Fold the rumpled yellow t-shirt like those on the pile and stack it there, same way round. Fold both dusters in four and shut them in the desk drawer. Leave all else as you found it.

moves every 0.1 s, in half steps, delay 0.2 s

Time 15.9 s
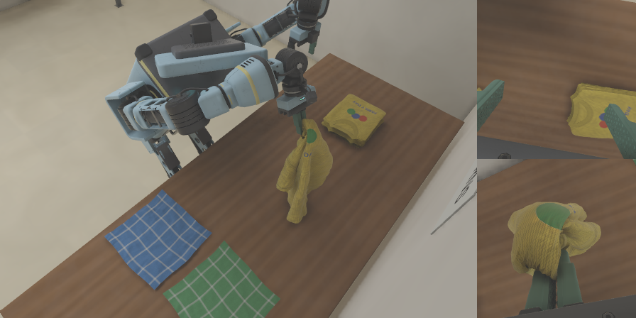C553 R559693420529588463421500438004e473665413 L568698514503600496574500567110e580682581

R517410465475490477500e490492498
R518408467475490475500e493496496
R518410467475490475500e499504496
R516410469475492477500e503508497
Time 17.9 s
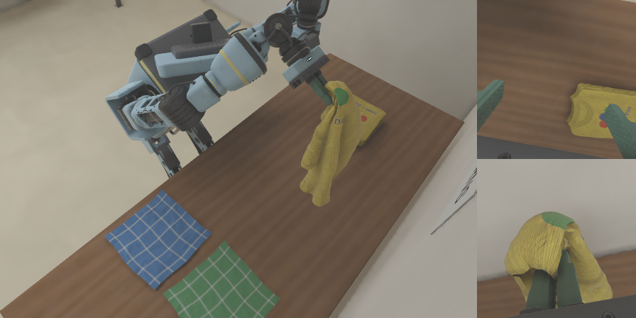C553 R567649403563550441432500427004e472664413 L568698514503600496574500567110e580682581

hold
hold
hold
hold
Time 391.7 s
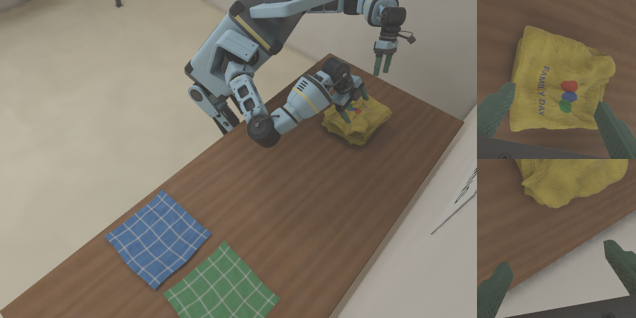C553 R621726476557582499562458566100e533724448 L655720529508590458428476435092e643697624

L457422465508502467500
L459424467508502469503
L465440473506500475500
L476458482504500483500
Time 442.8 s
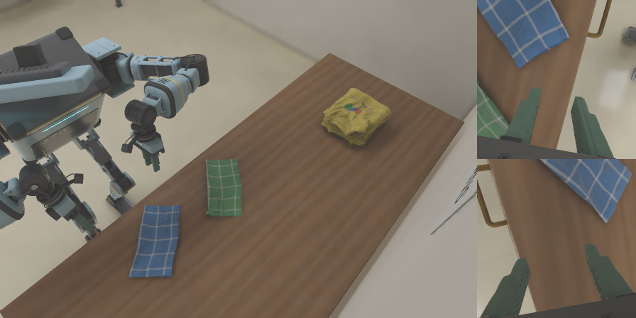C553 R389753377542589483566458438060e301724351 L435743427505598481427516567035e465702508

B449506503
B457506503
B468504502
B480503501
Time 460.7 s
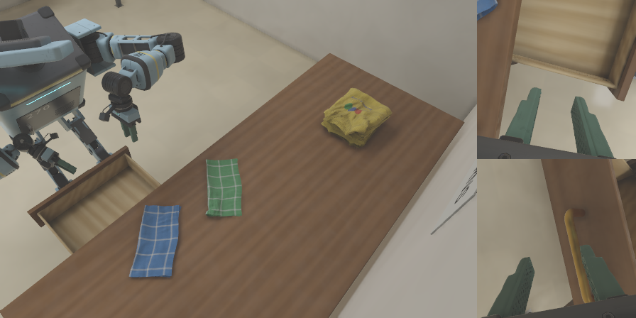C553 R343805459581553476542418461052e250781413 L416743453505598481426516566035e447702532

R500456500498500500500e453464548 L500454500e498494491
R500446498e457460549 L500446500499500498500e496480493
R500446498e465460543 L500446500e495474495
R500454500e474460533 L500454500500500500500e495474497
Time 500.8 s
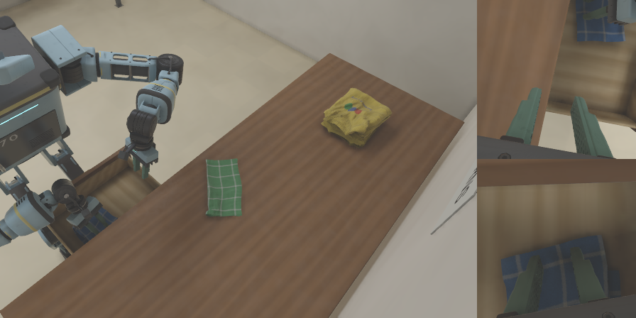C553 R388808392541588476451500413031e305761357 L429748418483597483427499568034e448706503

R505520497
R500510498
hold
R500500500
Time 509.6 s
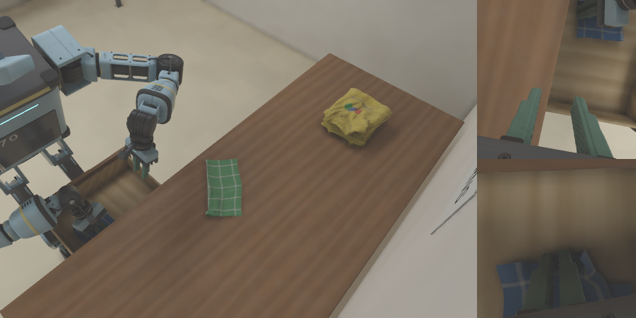C553 R389814391541588476451499413008e304762358 L429748418483597483427499568034e448706503

R495478503
R495472505500500500495
R492466506
R492466508
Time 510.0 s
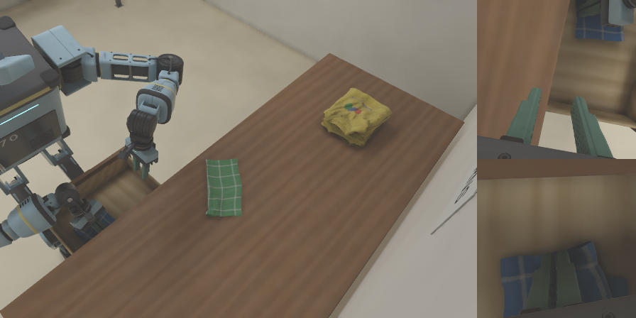C553 R388809392541588476451499413003e304762358 L429748418483597483427499568034e448706503

R495480505
R500494502
hold
hold
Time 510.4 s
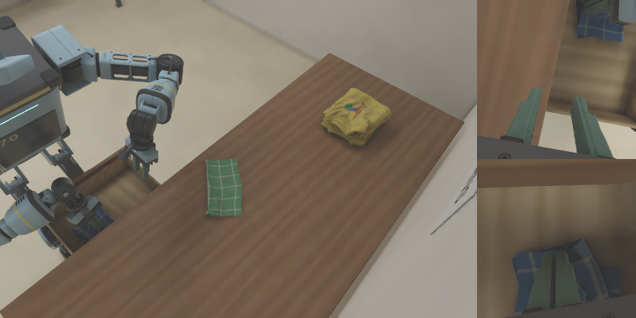C553 R387805393541588476451499413002e304761358 L429748418483597483427499568034e448706503

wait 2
R502514499
R505526495
R508532494e500498498
R508530492
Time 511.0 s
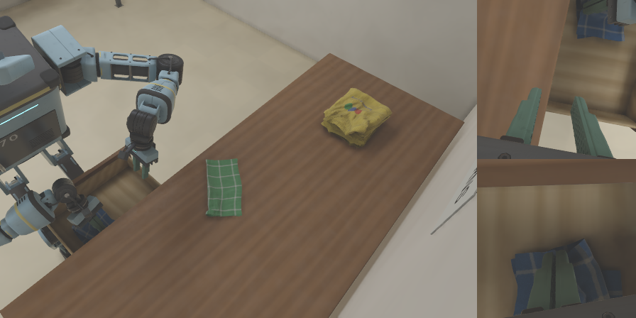C553 R388807392541588476451499413002e304762358 L429748418483597483427499568034e448706503

R508526492
R505522495
R502516499
R498512500500500500510
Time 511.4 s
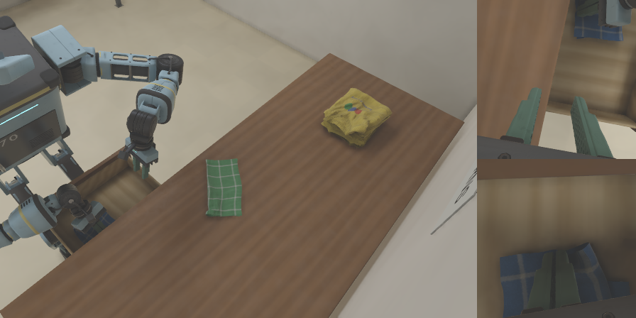C553 R389813391542588476451499413002e304762358 L429748418483597483427499568034e448706503

R498512500
hold
hold
R500506500500500502511
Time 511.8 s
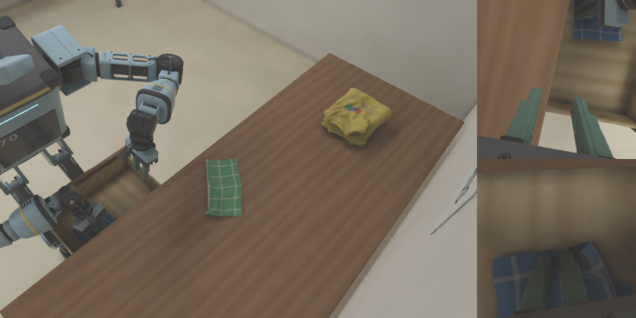C553 R389814391542588476451500413011e304762359 L429748418483597483427499568034e448706503

hold
R498506500502500500510
hold
R498506500500500500507
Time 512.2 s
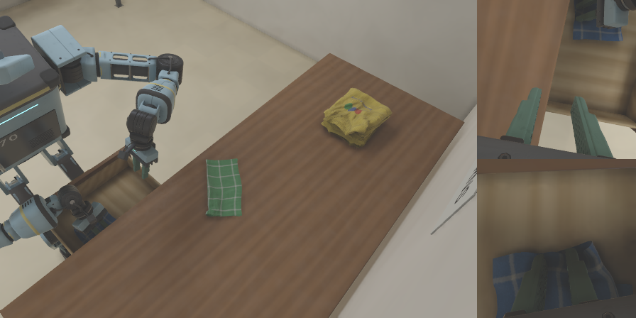C553 R389814391542588476451500413031e304762359 L429748418483597483427499568034e448706503

R498504500
R498502500500500502500
R498492501
R495480503
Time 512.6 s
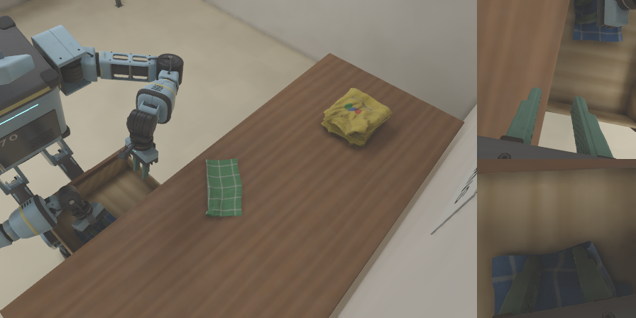C553 R389814391542588476451500413037e304762359 L429748418483597483427499568034e448706503

R487464509
R479450520501500502506
R464442528507500512500e508496494
R458442531512498519500
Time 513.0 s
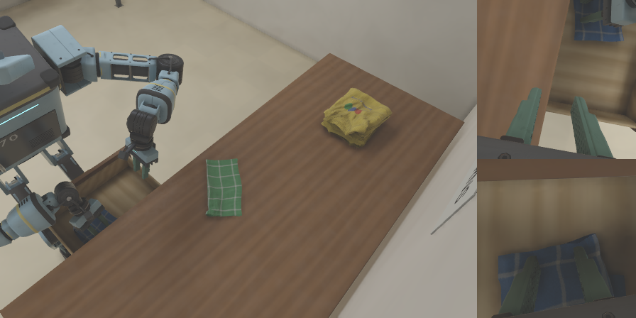C553 R386807393541588477451499413042e304762358 L429748418483597483427499568034e448706503

R473462518509498514500
R490486506
hold
hold
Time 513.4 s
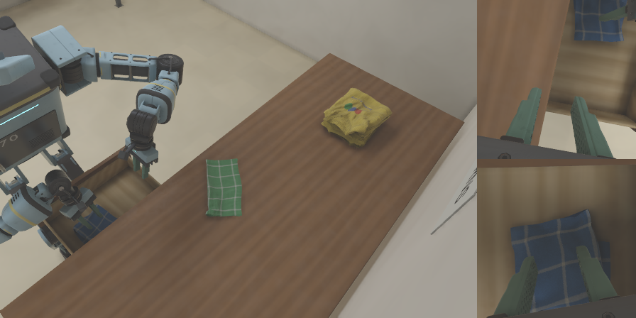C553 R381798397532593482452500412044e305761358 L429748418483597483427499568034e448706503

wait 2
R498484500501494502500 L501502494500504500500
R492464498502488507497 L503504488500508500500
R489444495504482509500 L504506483500512502500
R487430495503476511500 L505508479498516501500
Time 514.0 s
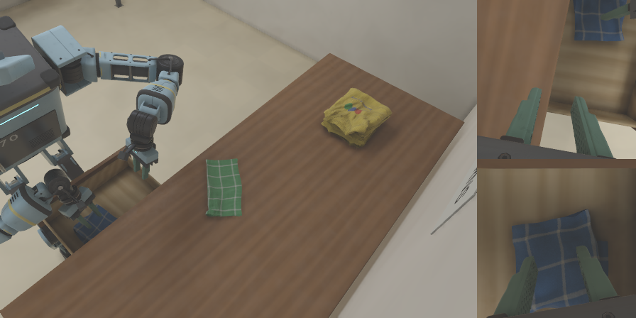C553 R379793397530594486457500410041e306760356 L429749417483597484430499571034e449707501

R490428491505472514500e528466470 L506510477498518500500
R493432486505470514500e533454457 L506510477500518500500
R501438480502470511500e535438443 L504508476500518500500
R507446473500470508497e530424437 L502508476500518500500
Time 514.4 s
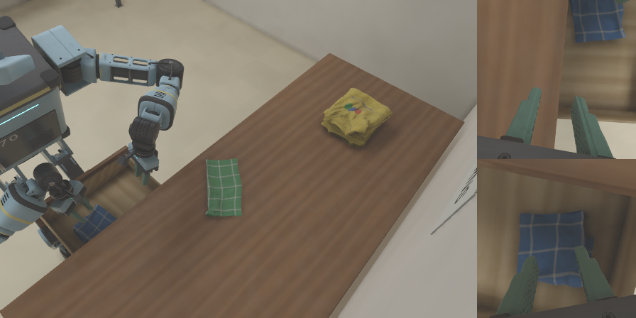C553 R378779395525597494475500403041e312753349 L430751412480597486439499579034e449708496

R514454466501470506500e521418437 L502506476500520502500
R519460463501470504500e513430448 L500508475500520502500
R522462460501470504500e507448463 L500510475498520501500
R523460458501470504497 L500508475498520501500
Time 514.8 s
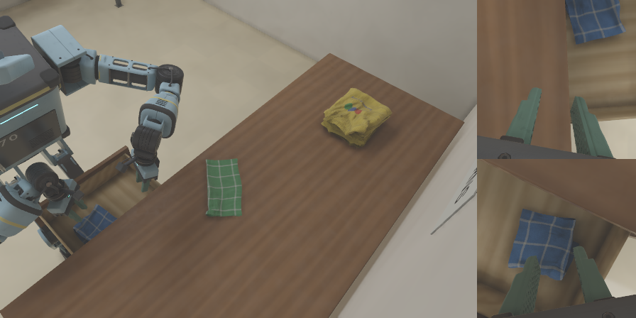C553 R380768388521598499498499400038e317736336 L431752407477597489451498587034e449709489

R523460458499468504500 L500506475498520501500
R522464460499470504500 L499506477498520501500
R518472467499476504500 L500506482500516502500
R512480478500484502500 L501504488500512500500
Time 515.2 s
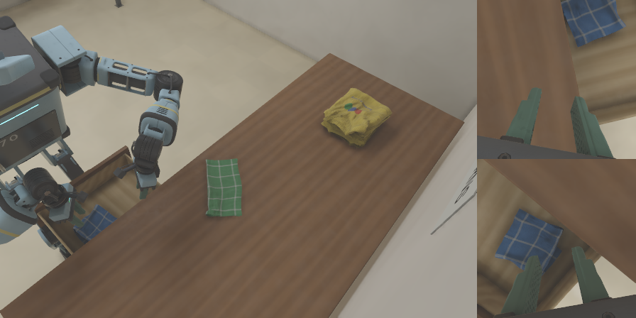C553 R385760379518598504521500402035e318728331 L431754401474596491465499594034e448710483

R505488489500492500500 L499502494
R501496496
hold
hold
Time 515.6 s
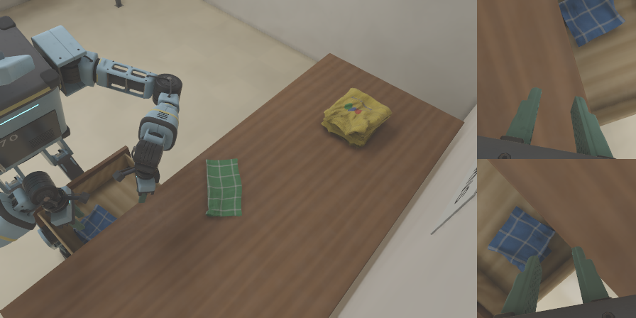C553 R387757376516599505529500404035e318725330 L431754400474596493471499596034e448711480

B500501500
B500504500
L500500500 B500508500
B500512500
B500516500
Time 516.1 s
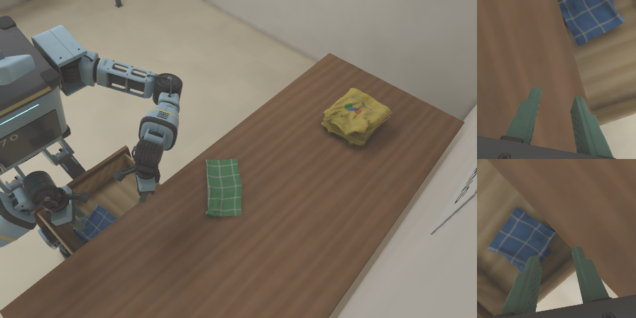C553 R388757377517598505529500404035e319725331 L432754401474596493470499596034e449711482

B500519500
B501522500
B501526500
B501529500
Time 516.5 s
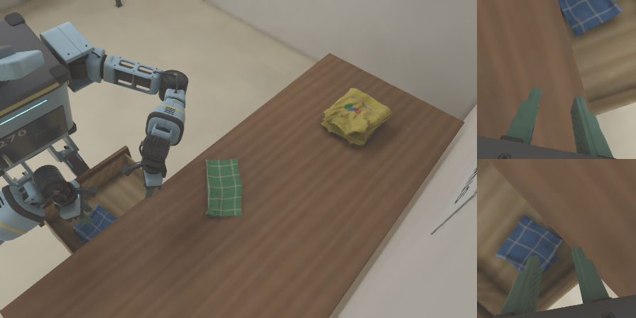C553 R395757384517598505529500404035e325725337 L438754408474596493470499595034e455711487

B500531500
B500533500
R500500500 B501535500
B501536500
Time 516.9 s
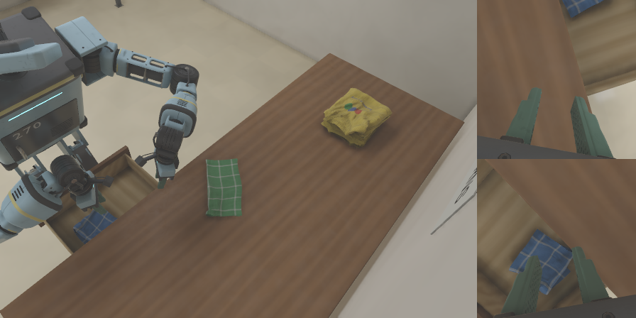C553 R403757393516599505529500404035e334725347 L447754416474596492470499596034e464711497

B501537500
B501538500
L500500500 B500538500
B500537500
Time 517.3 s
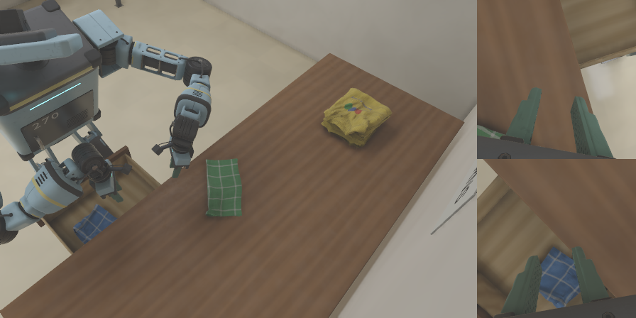C553 R415757404516599505529500404035e346725358 L458754428474596492470499596034e476711509

B501536499
B501535499
B501534500
B500531500
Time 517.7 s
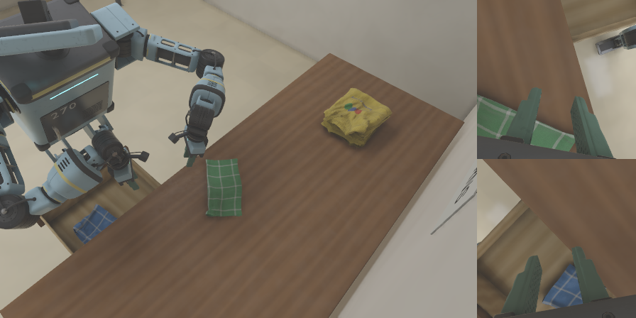C553 R427757417516599505529500404035e357725370 L471755441474596493471499596034e487711520

B500529500
B501526500
B501523500
B500520500
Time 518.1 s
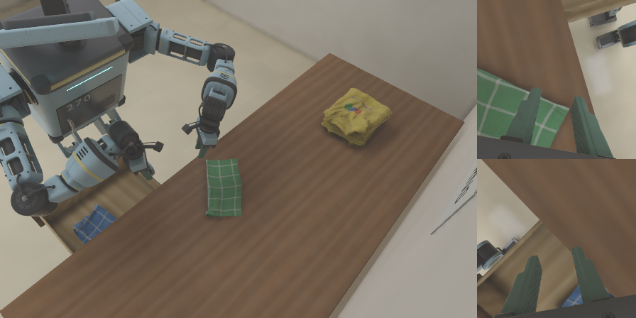C553 R435757425516599505529500404035e366725379 L478754449474596492470499596034e496711530

B500516500
B500512500
B500508500
B500504500
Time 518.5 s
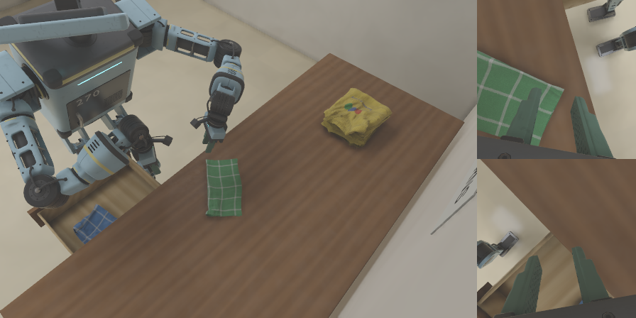C553 R440757431516599505529500404035e371725385 L484754455474596492470499596034e501711535

hold
hold
R517502498500504500500 L511504488500504500500
R538506495500506500500 L525508475500506500500
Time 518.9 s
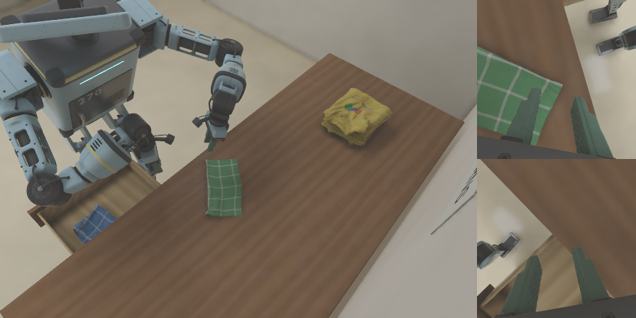C553 R440757431516599505529500404035e372725385 L484754455474596492470499596034e502711536

R562510492500510500500 L538512462500510502500
R578512492500514500500 L549516452500514502500
R584512492500514502500 L554518447500516500500
R584514492500514502500 L554516445498516500500
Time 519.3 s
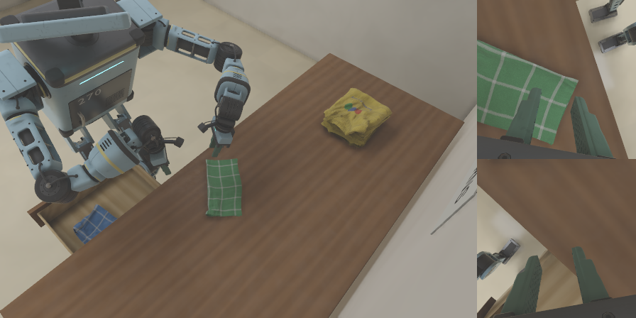C553 R453759430516599504521500402035e380724390 L492757447472596495478499598034e500711527

R582514491500514500500 L552516447498514500500
R582516491500514500500 L550520448498514500500
R580522491499512498500 L545526451498512500500
R574528493499508498500 L537532460499508498500
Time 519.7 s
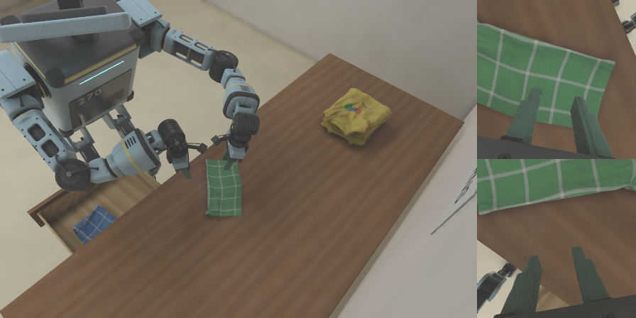C553 R471762428515599502511501401035e392721399 L504761436470595497489500599034e495709510

R557530495 L521532472
R538526497500502500500 L510526484500502498500
R519516498 L504516493
hold
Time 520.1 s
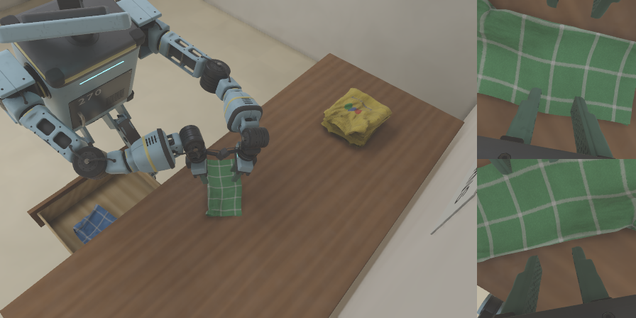C553 R484769427515599501507500400035e401720409 L509767429471596498493500600034e488709498

hold
hold
R500506498 L500506500
R500514498 L500514500500498500500
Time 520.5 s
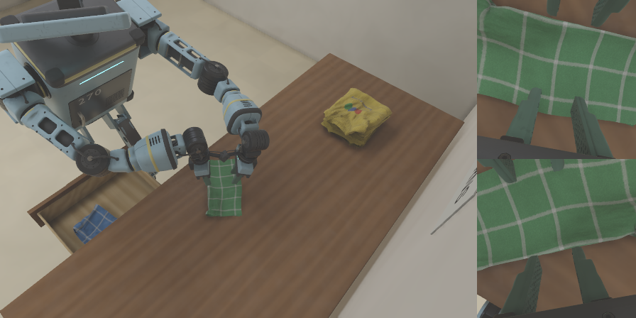C553 R484769427515599501507500400035e401720409 L509768429471596498493500600034e488709497

R498520500 L498520500
R498524500 L498524500500498500500
R499528498500500502500 L498528500500498500500
R499528498 L500528500500498500500
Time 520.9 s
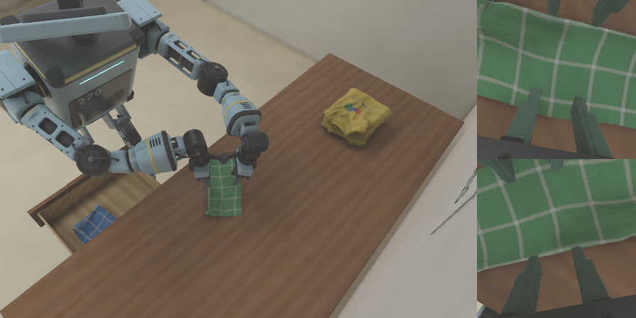C553 R484774427515599501507500400035e400722410 L509773429471596498492500600034e487711497

R499528498 L500526500500496500500
R499526498 L499526498
R500522498 L499522498
R500516498 L498516500
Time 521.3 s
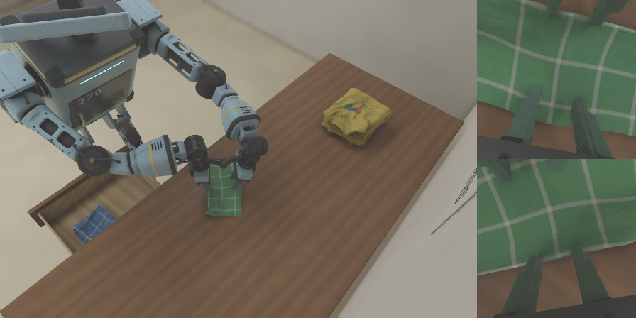C553 R484779426514599501507500400035e400724411 L509778429471596497490500599034e485713495

hold
R500504500500500502500
hold
hold
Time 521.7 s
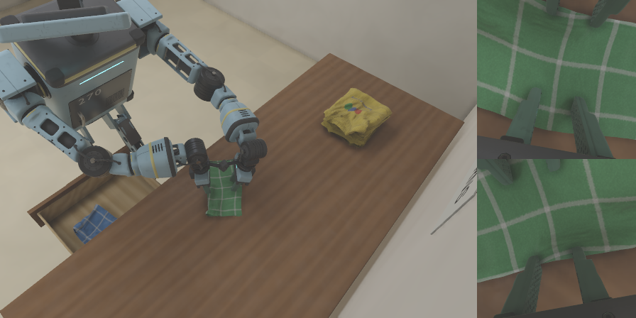C553 R484782426514599501507500400035e400725412 L508780429471596497490500600034e484714495

hold
R500502500 L500504500
R500506500 L498508500
R500508500 L498508500
R502508500500500500490 L498506500500498500493
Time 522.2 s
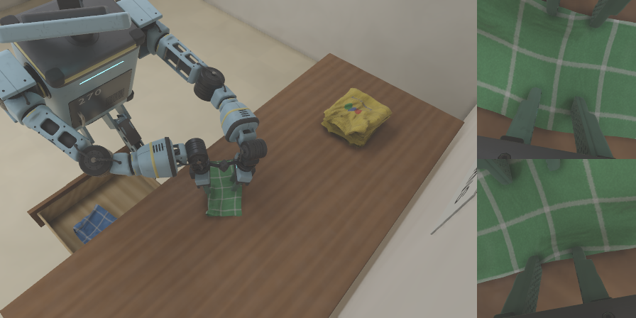C553 R484782426514599501507500400035e400725412 L508780429471596497490500600034e484714495

R502508500500500500490 L498508500
R502508500 L498508500500500500500
R500510500500500500504
hold
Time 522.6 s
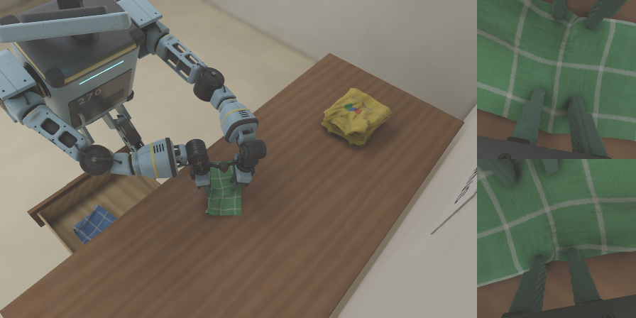C553 R484783426514599501507500400025e401725413 L508781429471596497489500599027e484714495

hold
R500508498500500500490 L498510500500500500490
R500508498500500500490 L498510500500500500490
R499508498501500502490 L500508502
